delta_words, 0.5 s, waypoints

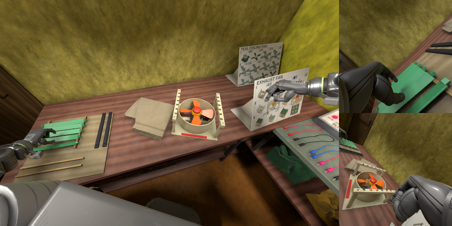R 404 332 365, -28 95 13, -60 -27 75, 0, tips 18 37 68, 15 40 104, 5 36 63, -8 34 56, -18 32 50. L -586 531 305, -6 91 42, 13 42 -90, 17, tips 12 -18 105, 13 -60 105, 5 -36 63, -8 -34 56, -18 -33 50. Base. Head 14 49. Camera 1415, 0 75 66, 100 0 0

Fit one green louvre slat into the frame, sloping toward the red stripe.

R right 0t500500501i500500501m500500500r500500500l500500500 L left 27 down 20 tipaway 1 ccw 2 open 1t500500500i500499500m500500500r500500500l501500500 B500500500
